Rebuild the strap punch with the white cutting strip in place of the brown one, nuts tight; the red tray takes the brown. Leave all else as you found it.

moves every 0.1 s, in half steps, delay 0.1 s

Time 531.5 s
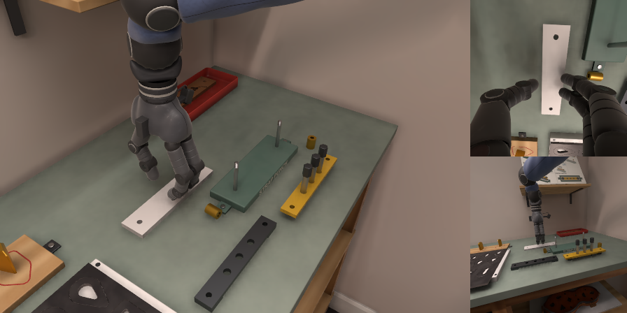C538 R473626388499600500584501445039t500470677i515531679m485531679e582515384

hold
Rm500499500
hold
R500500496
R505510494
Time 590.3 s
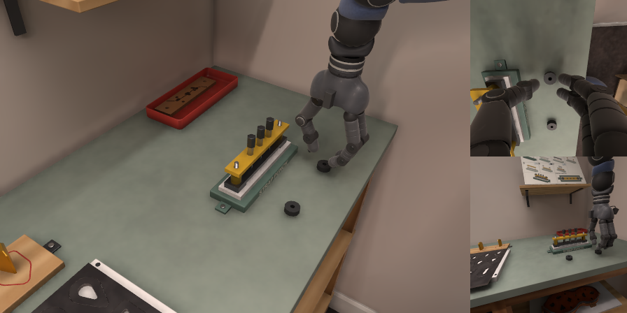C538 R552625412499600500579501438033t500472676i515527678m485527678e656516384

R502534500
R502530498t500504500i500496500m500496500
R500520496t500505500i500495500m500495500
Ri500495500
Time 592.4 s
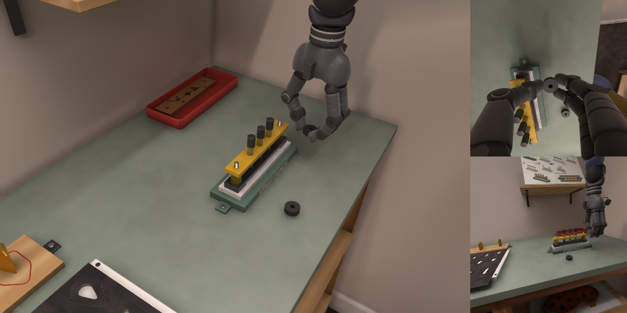C538 R541613419500600500575500434017t500481675i515520677m485519677e645510383

R440464529502508500500t500515494m500487495
R451484525502508500500t500516494i500486495m500486495
R470504513
R487514505
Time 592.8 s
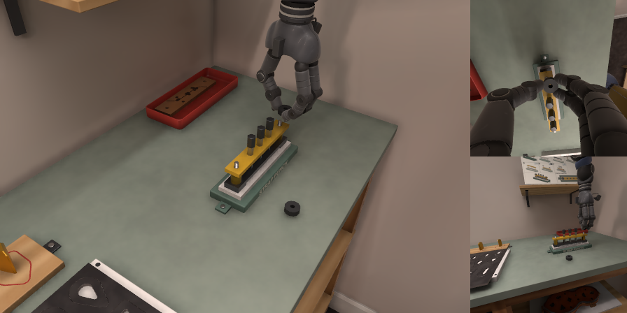C538 R529608425500600500572500430016t500481675i515519677m485519677e630506383

hold
R500502496t500515494i500487496m500487496
hold
Rt500514494i500488496m500488496
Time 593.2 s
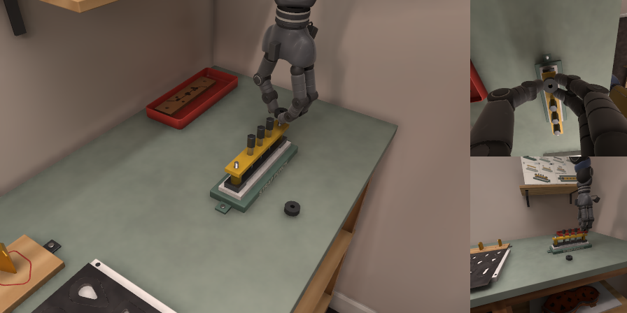C538 R528610426500600500572501430016t500480676i515519677m485519677e629507384

Rt500513495i500489496m500489496
R498502498t500512495
R498506500i500490496m500490496
R500510498t500512496m500490497
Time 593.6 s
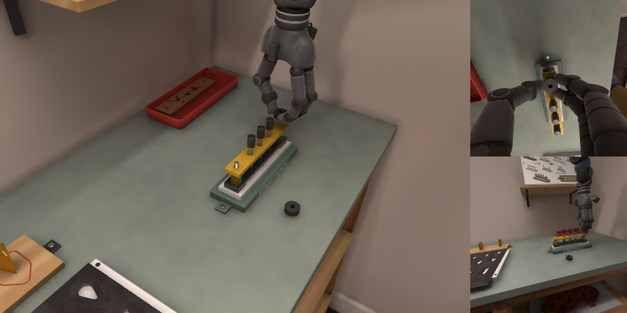C538 R528610426500600500572501430017t500480676i515519678m485519677e629507384

R500508498
R500508496
R498506496
R498504496t500512496i500491497m500491497
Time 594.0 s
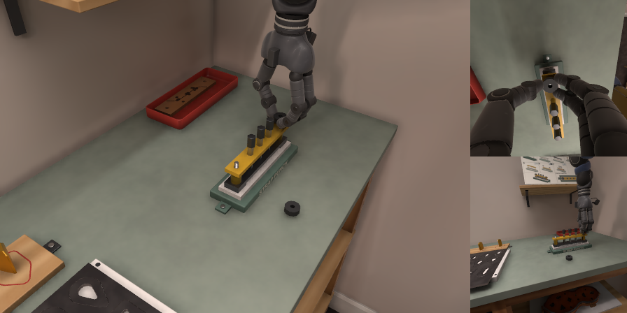C538 R528613426500600501572501430017t500480676i515519677m485519678e629509385

Rt500511496i500492497
Rt500510496m500492497
hold
Rt500507497i500494498m500494498
R500498498t500502499i500498499m500498499
R500496496t500499500i500501500m500501500
R507494489t500498500i500502500m500502500
R516490484t500497500i500503500m500503500
R531490491t500497500i500505500m500505500
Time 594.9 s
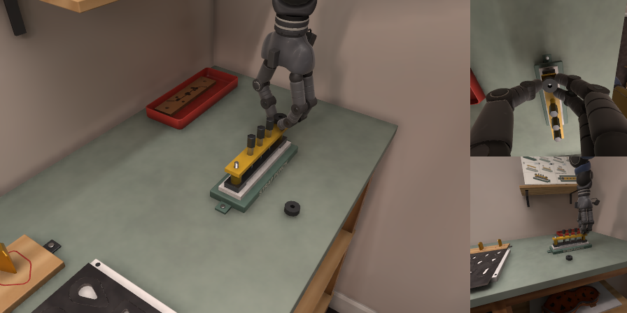C538 R528613426500600501572501430021t500477676i515521677m485520677e630509385

R542494501t500500499m500505500e534504498
R547496495e539504496
R540496480i500502501e539506496
R526496465t500508498m500501501e530506497
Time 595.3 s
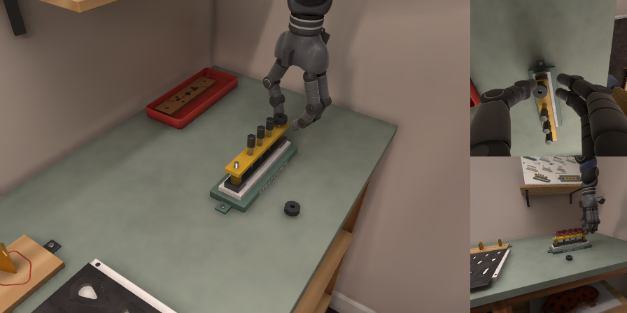C538 R535612425499600501572501430037t500466678i515525677m485525677e637509384

R507498453t500510497e516502498
R484498448t500509498
R465496456t500504499
R457498475t500500501
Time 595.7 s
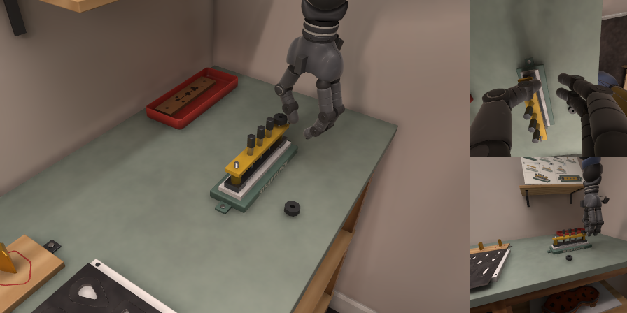C538 R538612418499600501571501430028t500476675i515526678m485526678e641509383

R458498495t500497501
R466500514t500496502
R477498530
R493498542t500493502
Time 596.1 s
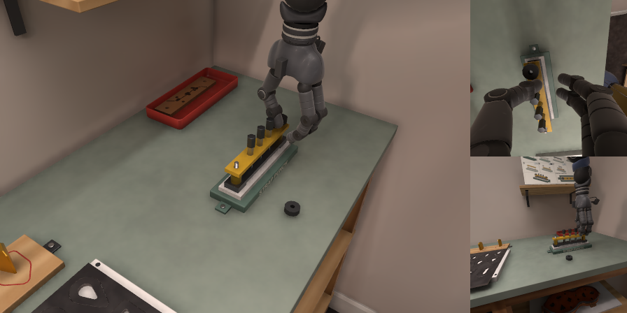C538 R530613416500600500572500430027t500477675i515526678m485526678e633508384

R513498544e500504504
R536500538500502500500t500495501e518506502
R548500523e532508502
R546498499t500503499e538508498
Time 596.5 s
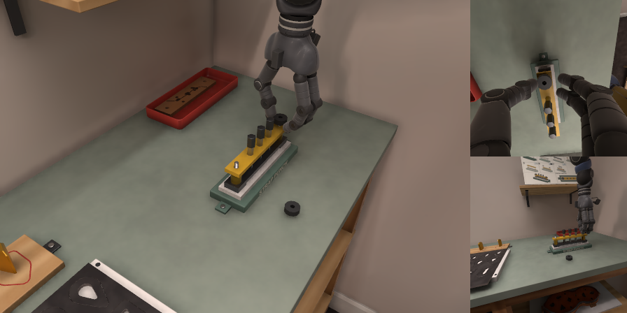C538 R531612424499600500572501431037t500467678i515526678m485526678e633508384

R540496480t500505499
R526496463t500506498
R509496453t500508498
R487496452t500506498
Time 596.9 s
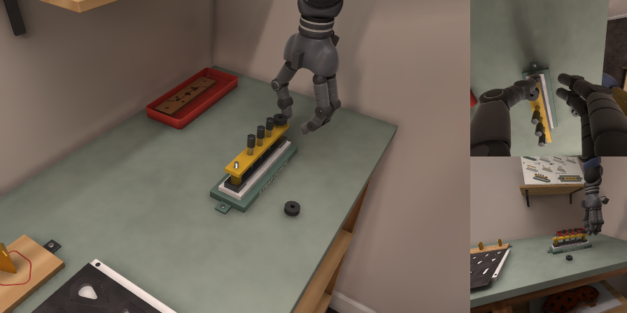C538 R539613423499600500571501430036t500468678i515526678m485526678e641509383

R463496450t500508498
R453496471
R455498493t500498501
R466500514t500497501e463498506
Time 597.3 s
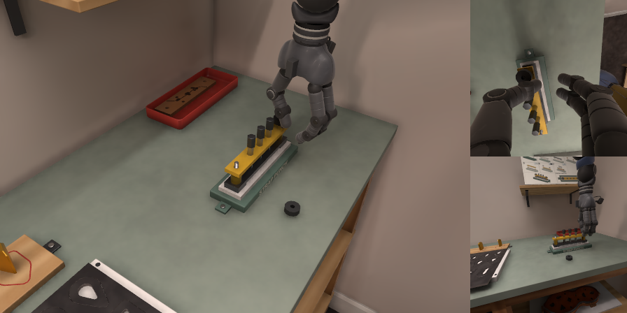C538 R534612415500600501571501430028t500476675i515526678m485526678e638508383

R477498530t500495502e469500505
R494496538
R513498544t500494502
R536500538t500496501
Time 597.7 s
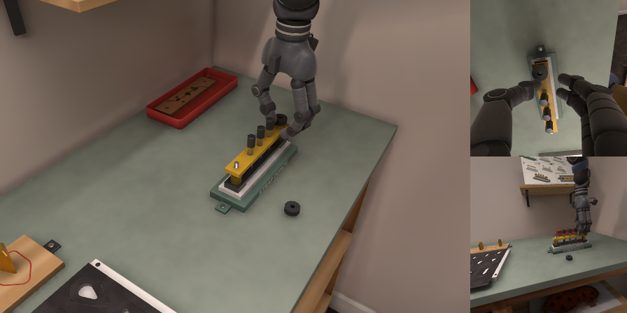C538 R528612419499600500572500431030t500474676i515526678m485526678e631508384

R548502522
R548498499
R541496478t500505499
R524496462t500506499e529500493
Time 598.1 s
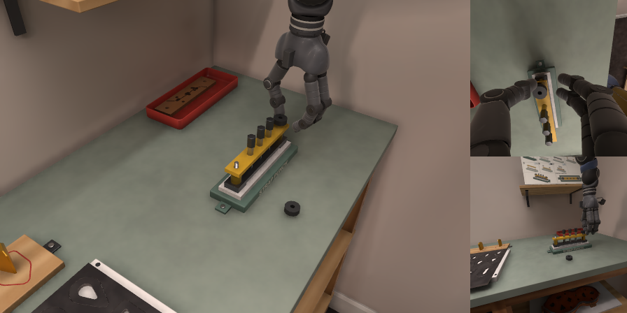C538 R536613426499600500572501430037t500467678i515526678m485526678e637510384

R509496453t500507499
R486496448t500507499
R465496454t500504499
R455498473
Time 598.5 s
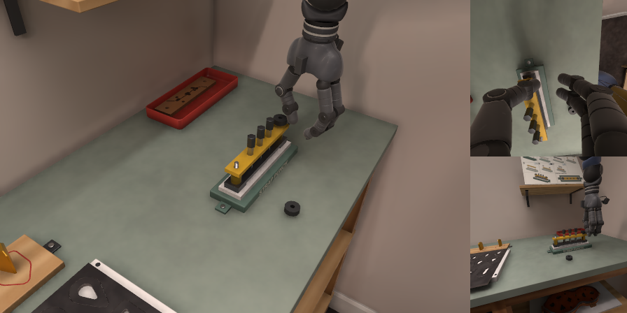C538 R539613418499600501571501429029t500475676i515526678m485526678e642509383

R455500493t500498500
R464500514t500497501
R477498528t500495501
R496496538t500494501e485502504
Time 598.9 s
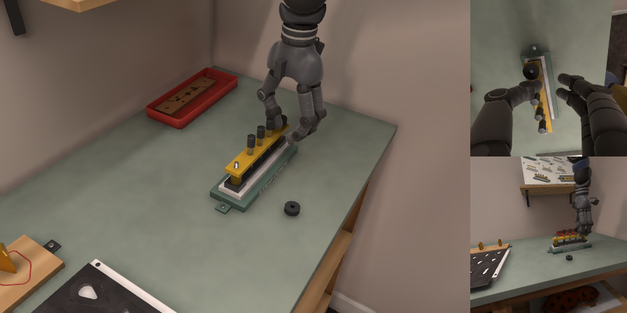C538 R529613416500600500572500430027t500477675i515526678m485526678e633508384

R515498544t500493502
R536500538t500495501
R548502523
R548498499
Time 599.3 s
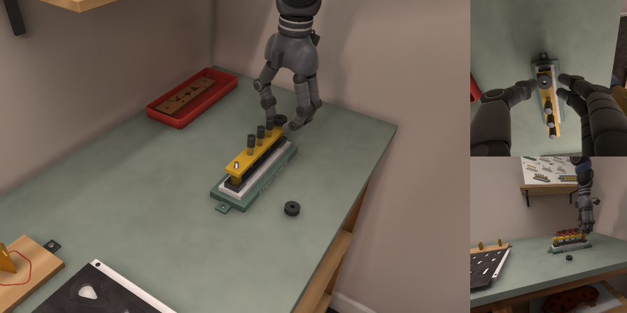C538 R530613424499600500572501431036t500468677i515526678m485526678e633509384

R541496478t500504499
R524496462t500506499
R507496453t500507499e517498496
R486496448t500508499e498494498
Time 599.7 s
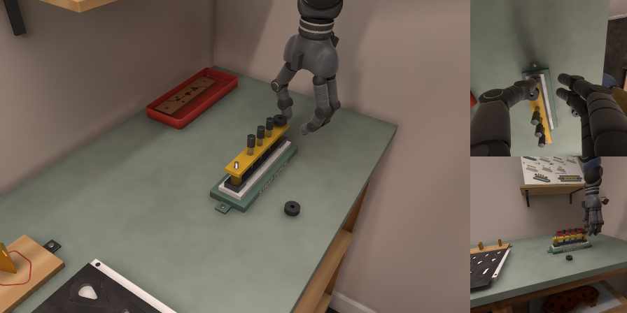C538 R539613423499600501571501430038t500466677i515526678m485526678e641510384

R465496450t500506499e480496502
R453496471e465498504
R455498493t500498501e459500505
R464500514t500497501e463502508
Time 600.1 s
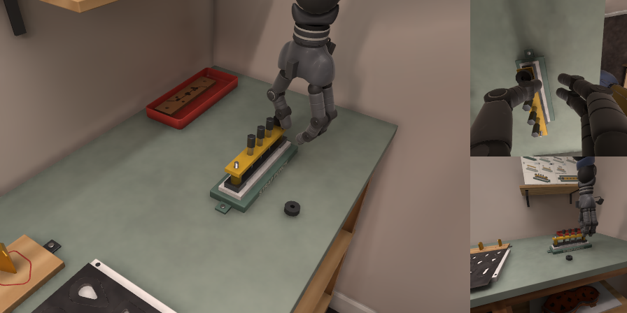C538 R534613415499600501571501430028t500476676i515526678m485526678e637508383

R479498530t500495501
R496496538t500495501
R511498542t500494501
R517500528t500497501
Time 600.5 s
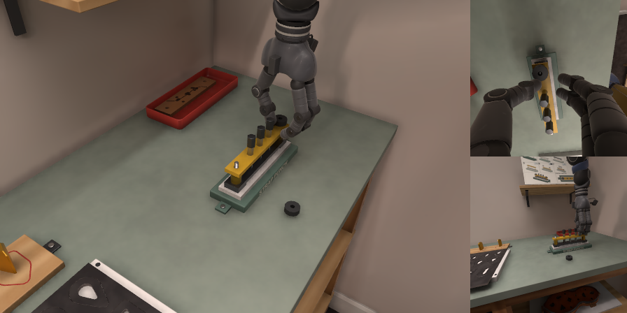C538 R528613420499600500572500431031t500473676i515526678m485526678e631508384

R511500509
R504498496t500501500
Rt500503499
R504496496
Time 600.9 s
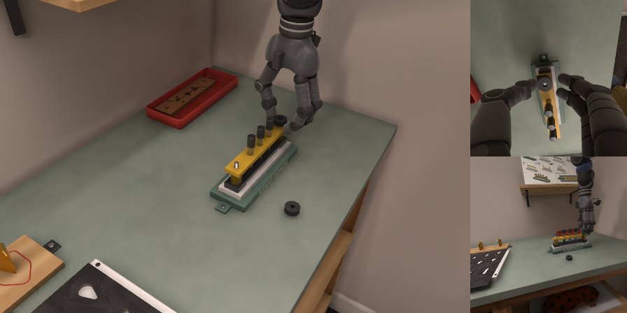C538 R530613424499600500572501430036t500468678i515526678m485526678e632509384

R520498502t500505499
R538498506t500505499
R547498497t500506498
R542498481t500508498
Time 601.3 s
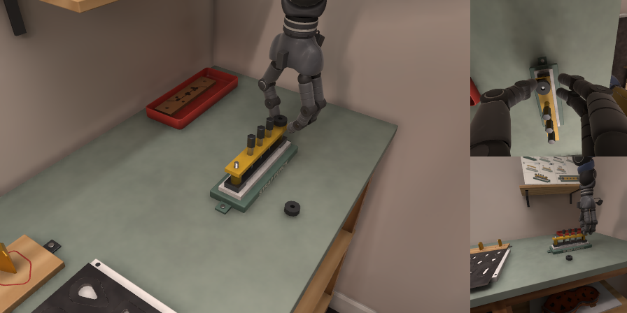C538 R533613425499600500572501430037t500467678i515526678m485526678e635509384

R526496463t500509498e531500493
R508496451t500509498
R486496450t500507498
R468496458t500502499
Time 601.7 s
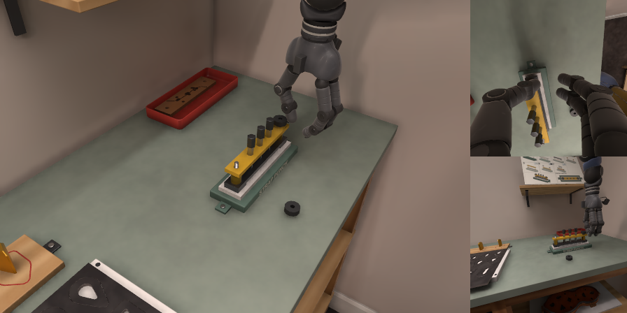C538 R539614420499600500571501430029t500475676i515526678m485526678e642509383

R461498475t500499500
R458498493t500496502
R464498514t500495502
R473496525t500494502
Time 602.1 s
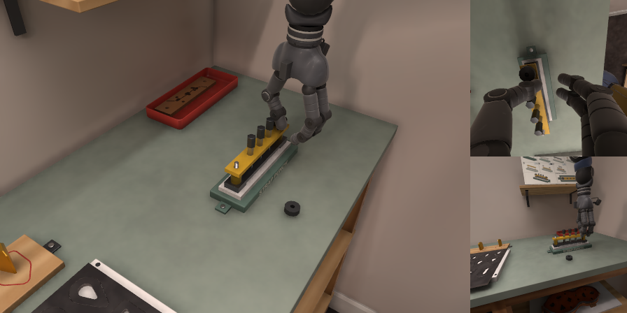C538 R531614415500600500572501430027t500477675i515526678m485526678e635508384

R479494530t500493502e472498503
R483492526500498500500t500492502
R494492521502486500500
R504494517502474500500t500498500
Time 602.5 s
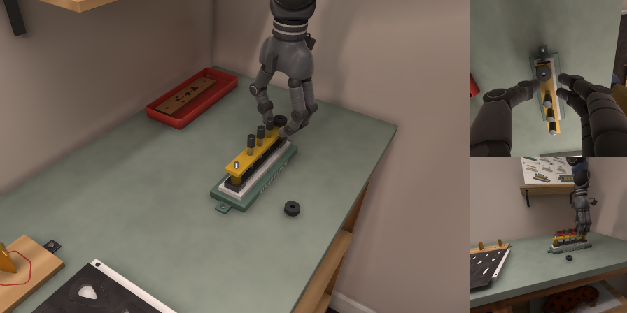C538 R526613421500600500572500431032t500472677i515526678m485526678e629507384

R508496515502466500500t500501500
R507498513500464500500
R503500508500464500500
R502500502500464500500
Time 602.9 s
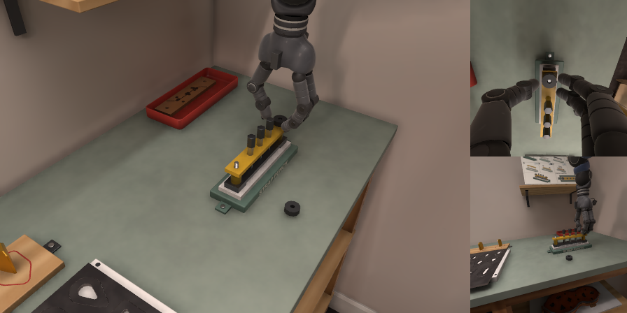C538 R528613425500600500586500449033t500471677i515526678m485526678e628507383

R502500498502464500500e498494496
R500500498502464500500t500502500i500499500m500499500
R500500498500464500500t500507498i500495499m500495499
R500500498500466500500t500505500i500496500m500496500
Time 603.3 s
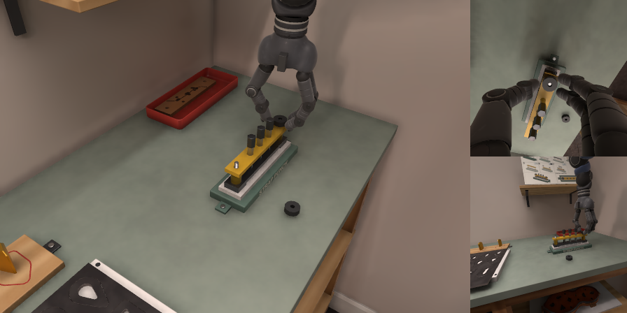C538 R528614425500600501596500473032t500471677i515526678m485526678e628505382

R500502498500478500500t500506500i500495500m500495500
R500500496t500504500i500495500m500495500
Rt500502500i500499500m500499500
R500496496500508500500t500512495i500491497m500491497
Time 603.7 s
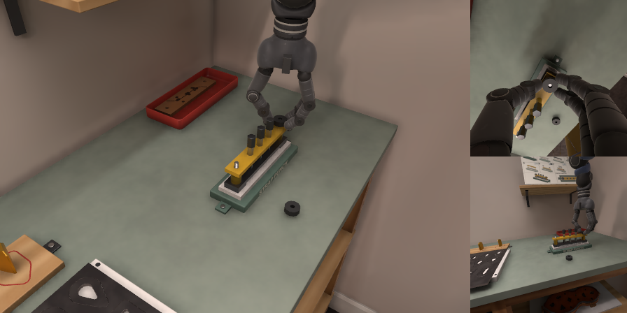C538 R528614425500600500599500490021t500478677i515521678m485521678e627504382

R500498498500540500500t500522490i500483493m500483493
R500498498500576500500t500526488i500479492m500480492e504520515
R500496498500596500500t500524489i500481493m500482493
R500496498500600500500t500522490i500485494m500484494
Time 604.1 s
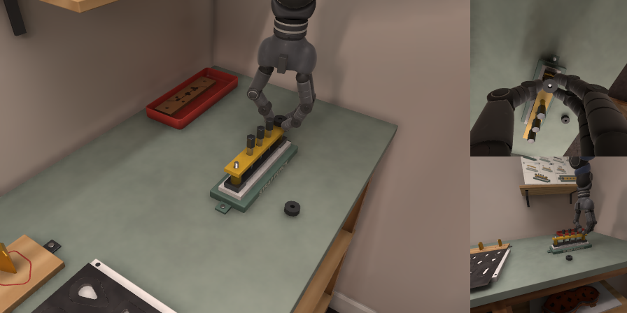C538 R528615426500600500593500463016t500480676i515518677m485518677e628506383

R500496498500600500500t500522490i500484494e506526515
R500496496500594500500t500519492i500487495m500486495
R500496496500558500500t500518492m500487495
R500496496500524500500t500519492
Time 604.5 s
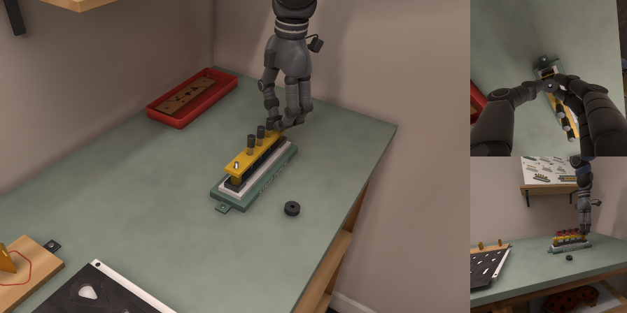C538 R528615426499600500546500411016t500480676i515518677m485518677e630511386

Rt500521491i500486495m500485495
Rt500522490i500485494m500484494
Rt500517493i500488496m500488496
R498494496t500506498i500496499m500496499
R498492496502492500500t500499500i500501500m500501500e496494498
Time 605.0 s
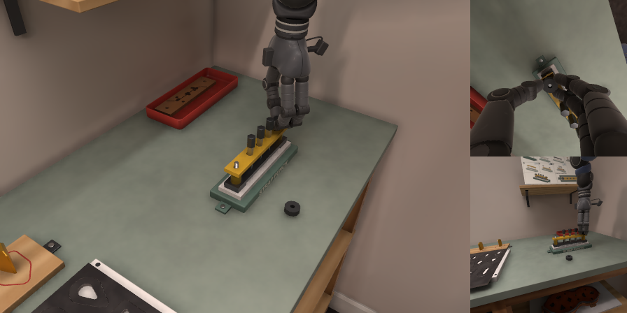C538 R528615426499600500537500407016t500480676i515518677m485518677e630512387

R498494496502458500500t500498500i500502500m500502500e491478487
R498494496500422500500t500497500i500503500m500503500
R498494496500402500500t500496500i500504500m500504500e490476485
R498496496500398500500t500495500i500505500m500506500
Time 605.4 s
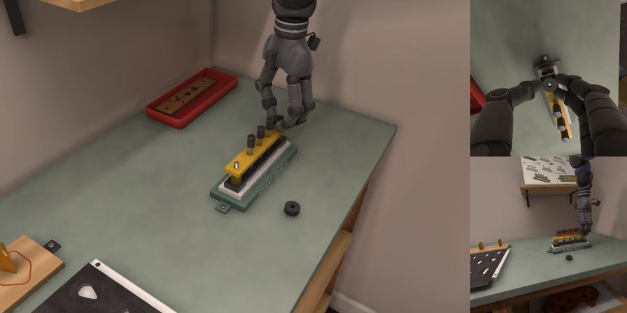C538 R528614426499600500569500427023t500476677i515522678m485521678e629508384

R498498496502398500500t500496500i500505500m500506500
R498498496500400500500t500498500i500503500m500504500e491480487
R500498496500418500500t500505500i500495500m500496500
R500498496500456500500t500505500i500495500m500496500e498502502
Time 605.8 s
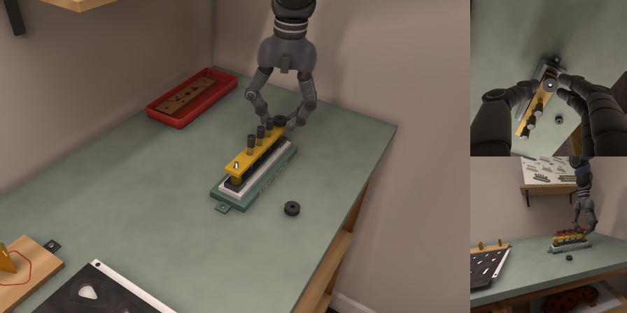C538 R528614425500600500600500491032t500472677i515527678m485527678e627503381

Rt500505500i500495500m500496500
Rt500505500i500495500m500496500
R498496498502520500500t500500501i500501500m500496500
R498496498500558500500t500499500i500501500m500496500
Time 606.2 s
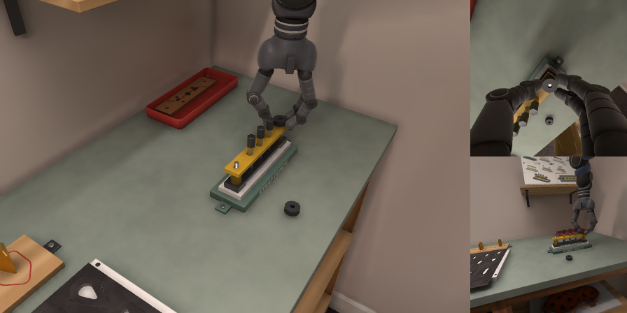C538 R528614425499600500600501502022t500477677i515522678m485522678e627502380

R500498498500588500500t500510496i500492497m500494498
R502498500500600500500t500521491i500483494m500485494
R502498500500602500500t500530486i500476491m500479491e506528519
R500496498500602500500t500526487i500480492m500482492
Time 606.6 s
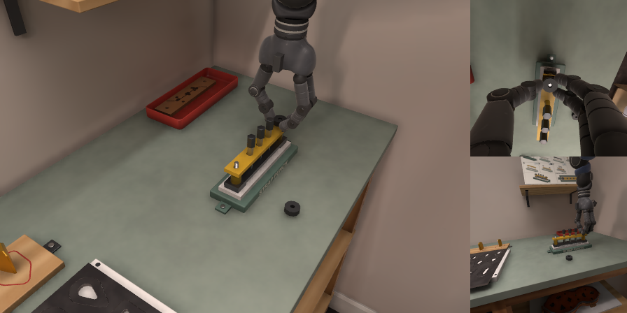C538 R528615426499600500582501443017t500480676i515519677m485519677e629507384

R500496498500600500500t500527487i500479492m500481492
R500496496500570500500t500526488
R500496496500530500500t500525488i500480492
Ri500481493m500482493
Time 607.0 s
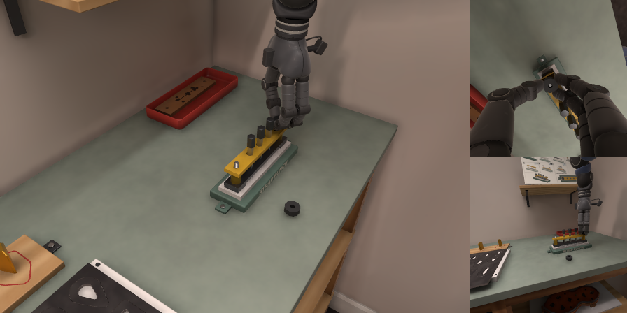C538 R528615426499600500538501408016t500481676i515519677m485518677e630512387

hold
Rt500521491i500484494m500485495
R500494496t500509497i500493498m500494498
R500494496500498500500t500499500i500501500m500501500e494494495
R498494496500468500500t500498500i500502500m500502500e490476485
R498494496500428500500t500497500i500503500m500503500
